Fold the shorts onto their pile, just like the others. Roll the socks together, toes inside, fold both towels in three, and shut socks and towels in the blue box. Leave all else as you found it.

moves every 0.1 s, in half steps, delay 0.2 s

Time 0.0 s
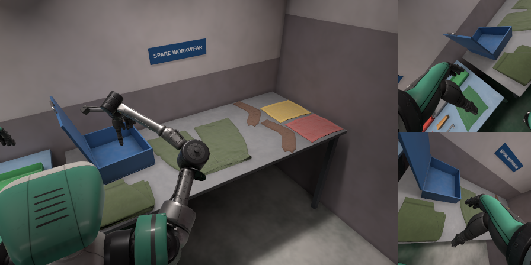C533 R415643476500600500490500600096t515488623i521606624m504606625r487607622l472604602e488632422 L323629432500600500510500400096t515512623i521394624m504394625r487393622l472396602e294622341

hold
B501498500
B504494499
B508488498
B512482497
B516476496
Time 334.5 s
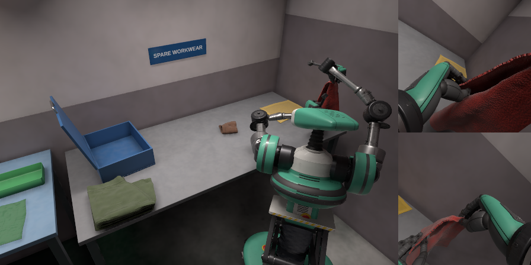C533 R689649608531592526570460559000t516540624i522554626m505553624r487547622l473548609e699652517 L677690618571526566568500427003t515466625i522450626m504448626r488449622l472447609e581697585

Lt501485495i498509497m500505497
Lt502472489i498516493m501508495
Lt504463483i497520490m501509494
hold
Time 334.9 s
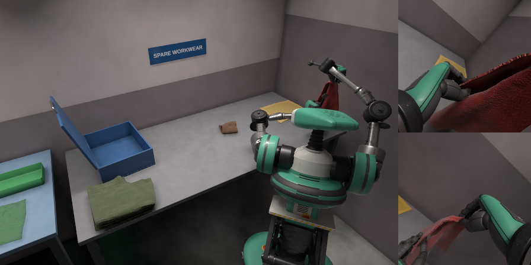C533 R689649608531592526570460559000t516540624i522554626m505553624r487547622l473548609e699652517 L677690618571526566568500427001t514466625i519450626m504450626r488453622l472451609e581697585

hold
hold
hold
hold
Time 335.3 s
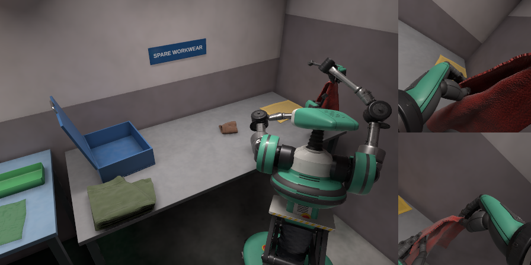C533 R689649608531592526570460559000t516540624i522554626m505553624r487547622l473548609e699652517 L677690618571526566568500427000t515464625i522449626m503450626r488453622l472451609e581697585

hold
hold
hold
hold
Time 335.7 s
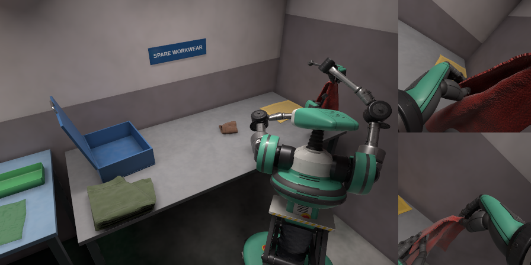C533 R689649608531592526570460559000t516540624i522554626m505553624r487547622l473548609e699652517 L677690618571526566568500427000t515464625i522449626m503450626r488453622l472451609e581697585

hold
hold
hold
hold
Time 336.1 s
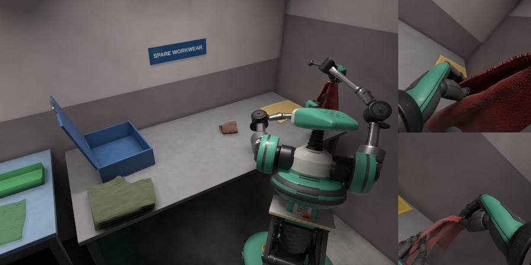C533 R689649608531592526570460559000t516540624i522554626m505553624r487547622l473548609e699652517 L677690618571526566568500427000t515464625i522449626m503450626r488453622l472451609e581697585

hold
hold
hold
hold
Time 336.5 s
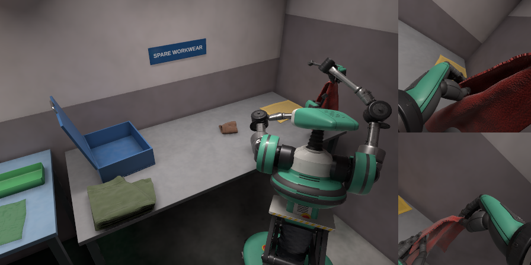C533 R689649608531592526570460559000t516540624i522554626m505553624r487547622l473548609e699652517 L677690618571526566568500427000t515464625i522449626m503450626r488453622l472451609e581697585

hold
hold
hold
hold
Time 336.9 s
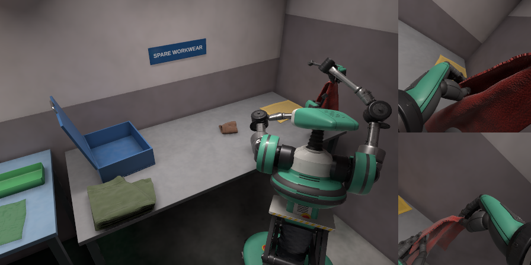C533 R689649608531592526570460559000t516540624i522554626m505553624r487547622l473548609e699652517 L677690618571526566568500427000t515464625i522449626m503450626r488453622l472451609e581697585

hold
hold
hold
hold
hold
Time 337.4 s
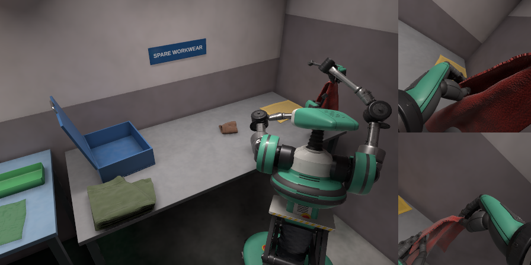C533 R689649608531592526570460559000t516540624i522554626m505553624r487547622l473548609e699652517 L677690618571526566568500427000t515464625i522449626m503450626r488453622l472451609e581697585

hold
R503500500500498500500 L497494502502504506500
R505500504500494500500 L493488507502508513500
R507502507500490500500 L489484515503512518500
R509504509500488500500 L485484520503514522500
R513506511500486500500 L482482523504516527500
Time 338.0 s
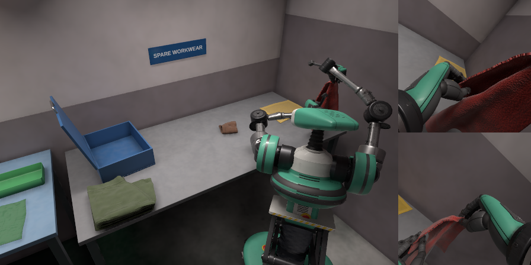C533 R690649609530592527568460561000t516540624i522554626m505553624r487547622l473548609e701653517 L676689620572530563564506424000t515464625i522449626m503450626r488453622l472451609e578696585

R515504511500484500500 L481480526504518529500
R515504511500484500500 L481478526505518531500
R514506512500484500500 L483476524505518531500e462474495
R514506512498482501500 L485476523505520531500
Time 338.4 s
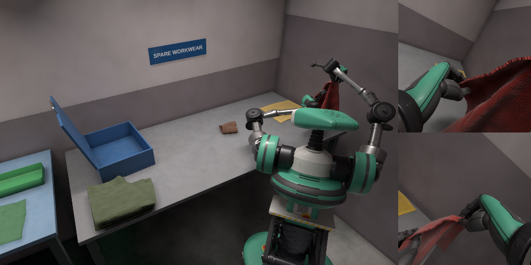C533 R692650611527592529562460567000t516540624i522554627m505553624r487547622l473548609e705655516 L673686624572541556554518418000t515464625i522449626m503450626r488453622l472451609e570693585

R514504512498482501500 L486474525505520531500
R515504511500484500500 L487474524505520531500
R514506512500484500500 L489472523505518531500
R514506512500482500500 L490470520505518531500
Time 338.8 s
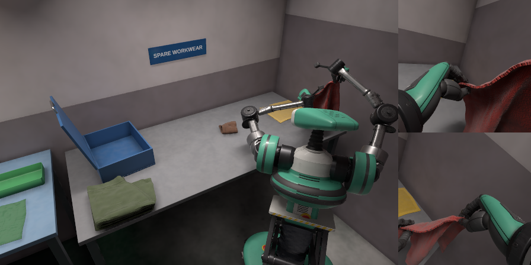C533 R695651614523592531554461575000t516540624i522554627m505553624r487547622l473548609e709657515 L670682628568555548537531412000t515464625i522449626m503450626r488453622l472451609e564688584

R515504511501482502500 L491470521505518531500
R515506511501482502500 L492470520505520531500
R517506513498484501500 L494470519505520531500e500472493
R515506514498484501500 L496470518505518531500e504470492
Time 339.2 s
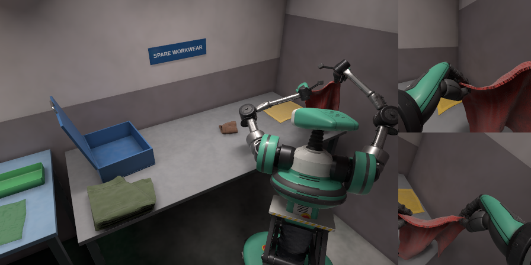C533 R698653617519592534545461580000t516540624i522554627m505553624r487547622l473548609e714660514 L668677633561568542518539410000t515464625i522449626m503450626r488453622l472451609e563684583

R514504512500484500500 L496470518505518531500
R514504512500482500500 L497468517505520531500
R514506512500482500500 L499468516505520531500
R515506514500484500500 L502466516507518530500
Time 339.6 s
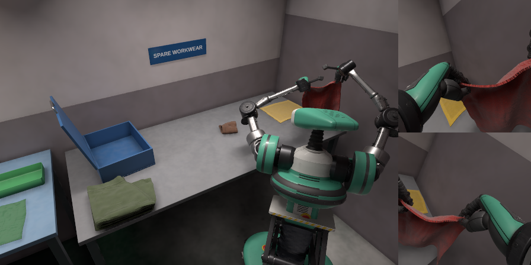C533 R701654620515592535535461585000t516540624i522554627m505553624r487547622l473548609e716662514 L666671636550579536496544410000t516464625i522449626m503450626r488453622l472451609e564678581

R515506511500484500500 L502466516507518530500
R511504509501486502500 L501464512505518531500
R510504507500488500500 L500464507505518531500
L500464503505518528500
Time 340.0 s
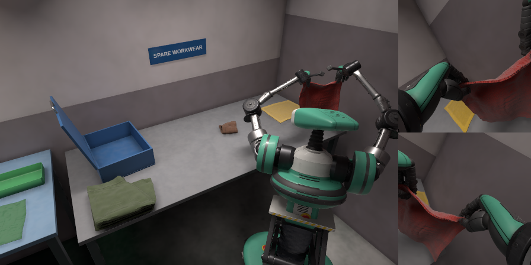C533 R703656622511592536525462589000t516540624i522554627m505552624r487547622l473548609e718665515 L666665640537587533475544414000t516464625i522449626m503450626r488453622l472451609e570673580

L497466500506516525500
L496470498505512521500
L498478497503510515500
R500498500 L499488498501506509500
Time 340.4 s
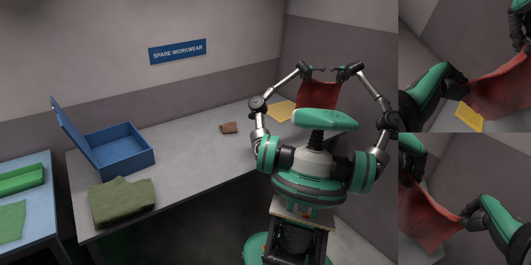C533 R704656623509592537521462590000t516540624i522554627m505552624r487547622l473548609e718666515 L666658640523592532457540419000t516464625i522449626m503450626r488453622l472451609e577668577

hold
hold
hold
hold
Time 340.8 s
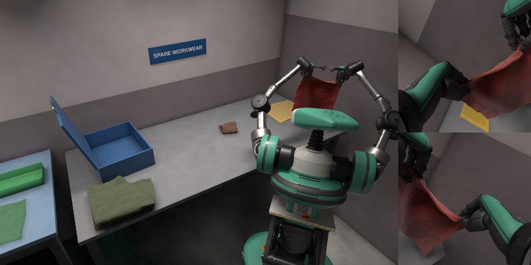C533 R704656624510592537521462590000t516540624i522554627m505552624r487547622l473548609e718666515 L665656640519593532452538421000t516464625i522449626m503450626r488453622l472451609e578667577

hold
hold
hold
hold
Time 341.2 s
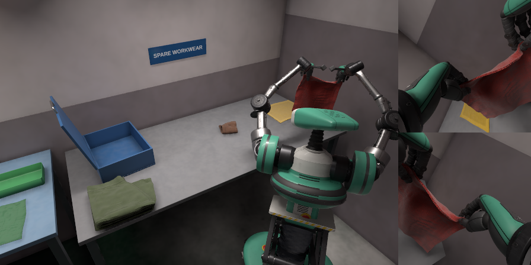C533 R704656623510592537521462590000t516540624i522554627m505552624r487547622l473548609e718665515 L665656640519593532452538421000t516464625i522449626m503450626r488453622l472451609e578667577

hold
hold
B499502505
B497507515
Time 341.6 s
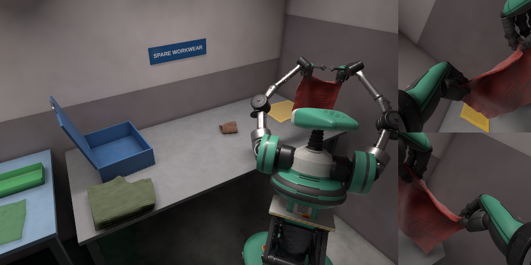C533 R704656623510592537521462590000t516540624i522554627m505552624r487547622l473548609e718665515 L665656640520593532452538421000t516464625i522449626m503450626r488453622l472451609e578667577

B494512527
B491517538
B489521548
R496496498500500500500 B487526558
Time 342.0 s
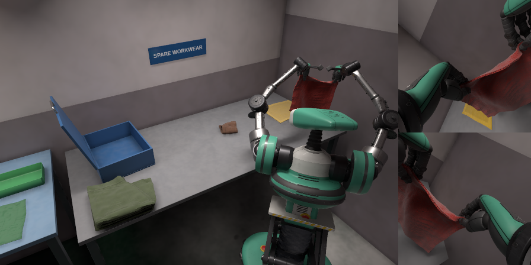C533 R694656628507592537517462591000t516540624i522554627m505552624r487547622l473548609e710666522 L654656642517593533456538419000t516464625i522449626m503450626r488453622l472451609e567667574

B485529566
B482532572
R495498496 B481533578
L499496496500500500500 B480535582
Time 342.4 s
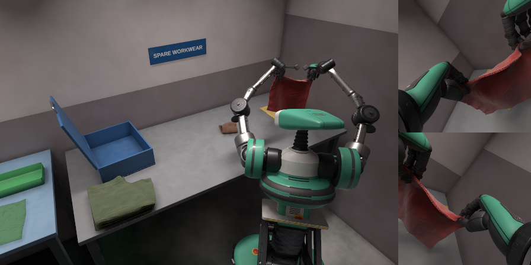C533 R646656639500593538499462593000t516540624i522554627m505552624r487547622l473548609e686666537 L604657645511593536472538412000t516464625i522449626m503449626r488453622l472451609e535667562

L499496496 B479536585
B479537585
B479537585
B480536582
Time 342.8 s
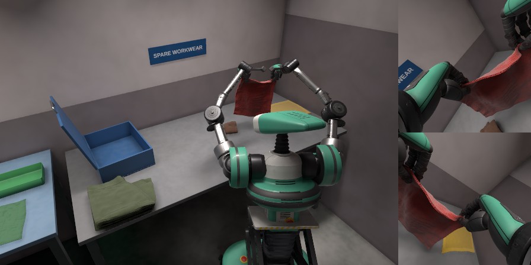C533 R588656639491593537477462590000t517541624i522554627m505552624r487547622l473548609e651666549 L546657635502593537494537407000t515464625i522449626m503449626r488453622l472451609e498667539

B481534578
B483531572
R504498499 B485528566
B487525558
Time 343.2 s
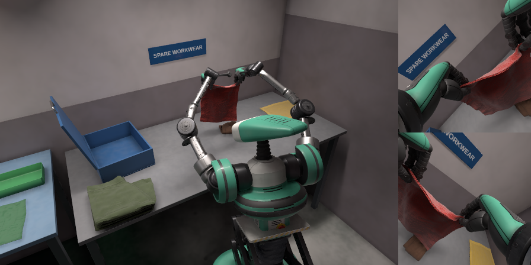C533 R535656626483593534458462582000t517541624i523554627m505552624r487547622l473548609e616666553 L494656614494593537515538408000t515464625i522449626m503449626r488453622l472451609e469667509

B489521548
B491516538
B494512527
B497507515
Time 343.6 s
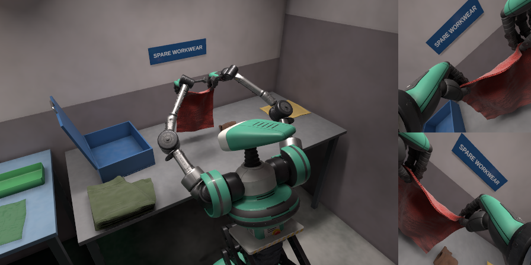C533 R505656614479593532448462576000t517541624i523554627m505552624r487547622l473548609e593665551 L466656596489593536526538411000t515464625i522449626m503449626r488453622l472451609e455667487

hold
hold
hold
hold
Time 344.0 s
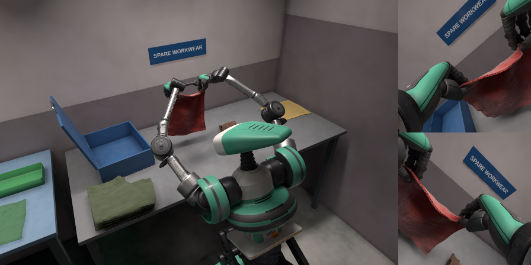C533 R497656609478593531445462574000t517541624i523554627m505552624r487547622l473548609e589666551 L459656590488593536530538412000t515464625i522449626m503449626r488453622l472451609e452667483

hold
hold
hold
hold
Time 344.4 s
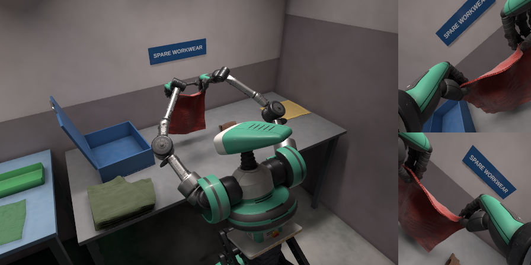C533 R497656609478592531445462574000t517541624i523554627m505552624r487547622l473548609e589666551 L459656590488593536530538412000t515464625i522449626m503449626r488453622l472451609e452667483

hold
hold
hold
hold
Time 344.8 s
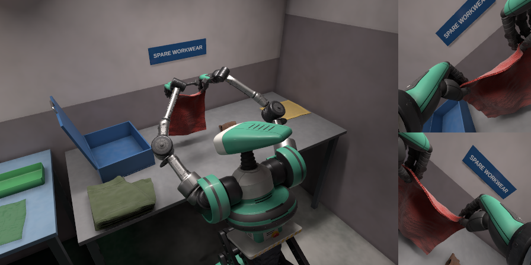C533 R497656610478592531445462574000t517541624i523554627m505552624r487547622l473548609e589666551 L459656590488593536530538412000t515464625i522449626m503449626r488453622l472451609e452667483

hold
R494506512 L494506512
R487516527 L485516528
R480530541 L479530540
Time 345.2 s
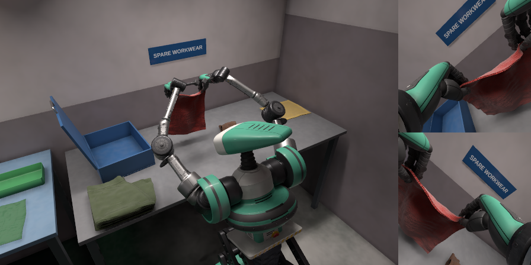C533 R497656610478592531445462574000t517541624i523554627m505552624r487547622l473548609e589666551 L459656591488593536530538412000t515464625i522449626m503449626r488453622l472451609e453668483

R479540547 L477540543
R481548538 L481548538
R487554529 L485552528500500500500
R494560512500500500500 L494558512
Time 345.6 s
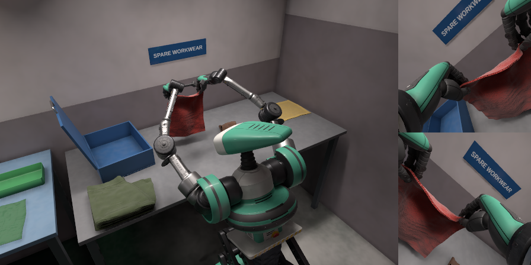C533 R493663618478593530445462574000t517541624i523554627m505552624r487547622l473548609e584669552 L455663598488593535530537412000t515464625i522449626m503449626r488453622l472451609e455671488

R502564499497500500500 L500562497497500500500
R508564484495500496500 L508566484494500499500e466524480
R513562473494500495500 L513564473493500497500e465520476
R519558464494500495500 L517558466492500496500
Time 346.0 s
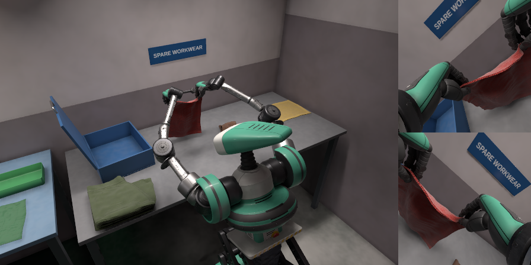C533 R492675620478593529445463575000t517541624i523554627m505552624r487547622l473548609e588675555 L454675600488593534530536412000t515464625i522449626m503449626r488453622l472451609e450677486

R521552458491500494500 L520552459490500497500
R525546453491500494500 L525546453490500497500
R526544447490500493500 L528544446489500495500
R526544444490500493500 L528544443489500495500
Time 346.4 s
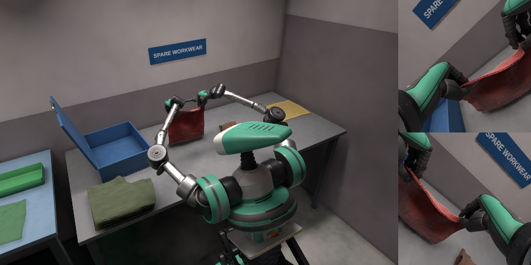C533 R496687612482595525443469576000t517541624i523554627m505552624r487547622l473548609e596678557 L458687593490595529530531410000t515464625i522449626m503449626r488453622l472451609e443681481

R526544444490498493500 L528542446488500497500
R527544449491498494500 L527542449488500497500e480506472
R528544450493500493500 L526544450489500495500
R526544450493500493500 L526544450490500497500
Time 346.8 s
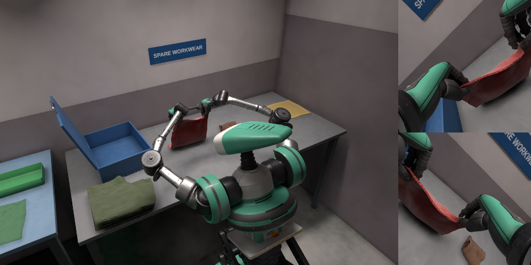C533 R502698600486597518442477578000t517541624i523554627m505552624r487547622l473548609e604681557 L464698581492597521531523408000t515464625i522449626m503449626r488453622l472451609e438684475

R524546448491500494500 L526548450490500497500
R523546449491500494500 L526546450490500497500
R526546450493500493500 L524546451490500497500
R526544450493500493500 L526544450490502497500
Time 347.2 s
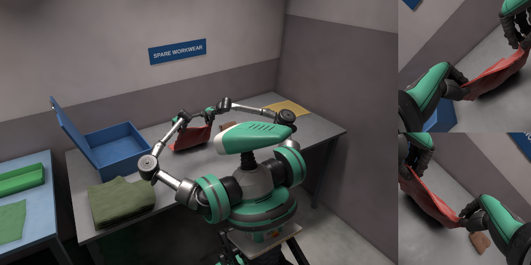C533 R507706591490598514441483579000t517541624i523554627m505552624r487547622l473548609e610683557 L469706571494599516532517407000t515464625i522449626m503449626r488453622l472451609e434687470

R524544451492500496500 L525544453490500497500e487510478
R523542454492500496500 L523540454490500497500e490502480
R521538458494500495500 L523538459492500499500e491506484
R518530467495500496500 L517530466493500497500e493506487
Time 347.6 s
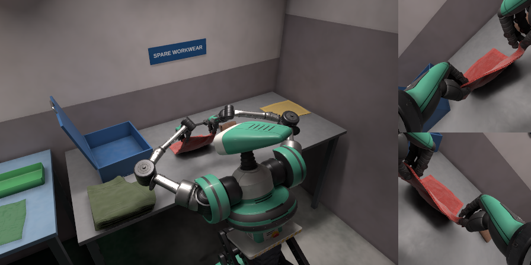C533 R512715581493599509441488580000t517541624i523554627m505552624r487547622l473548609e615686557 L474715561496599511532511406000t515464625i522449626m503449626r488453622l472451609e432689466

R513524476495500496500 L513524473e494510492
R506510488e503496498 L507510485
hold
R499496498
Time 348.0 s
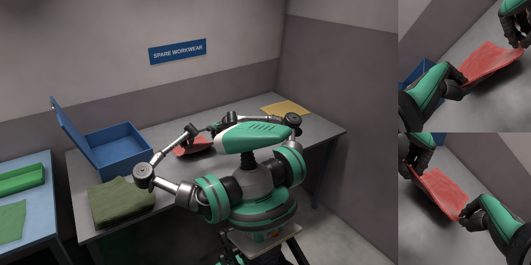C533 R516722574496600506441493580000t517541624i523554627m505552624r487547622l473548609e617687556 L477721555497600507532507406000t515464625i522449626m503449626r488453622l472451609e431690464

hold
hold
hold
hold
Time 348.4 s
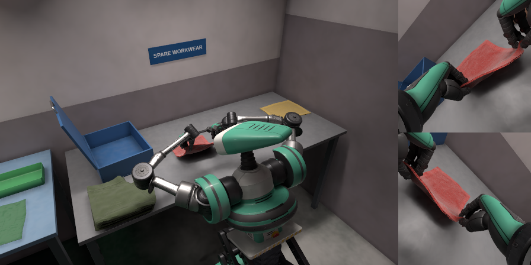C533 R515721574496600506441493580000t517541624i523554627m505552624r487547622l473548609e617686556 L477721555497600507532507406000t515464625i522449626m503449626r488453622l472451609e431690464

R500498500
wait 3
R497508500499500498500 L498508501496500498500
R496518501495500496500 L496518501493500497500
R492526503491500494500 L492526503488500497500
R491524504489500491500 L489524505488500497500
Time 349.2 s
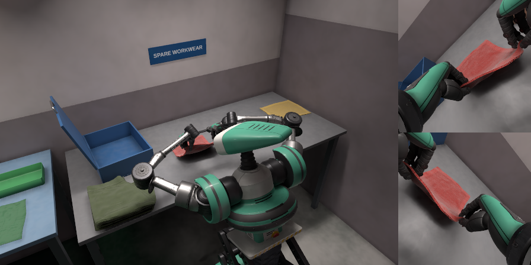C533 R515723574497600504441495580000t517541624i523554627m505552624r487547622l473548609e616687557 L477723555499600504532505405000t515464625i522449626m503449626r488453622l472451609e431691464

R489520508487500489500 L489520508484500494500
R487514512485500489500 L489516513484500494500
R486510518485500489500 L488510518482500496500
R486508522486500490500 L487508519482500496500
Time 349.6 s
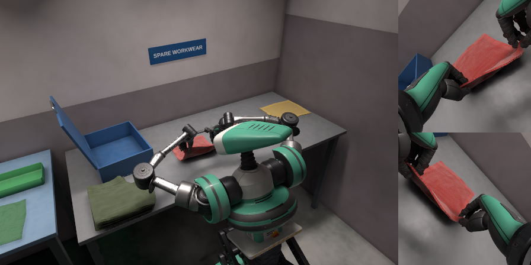C533 R513727576504600495441506580000t517541624i523554627m505551624r487547622l473548609e611688558 L475727556502600494532494405000t515464625i522449626m503449626r488453622l472451609e432692467

R486508522486500490500 L486508522481500494500
R485508520486500490500 L486508522483500493500
R485508520485498489500 L486510522484500494500
R487508519485500489500 L487510519484500494500
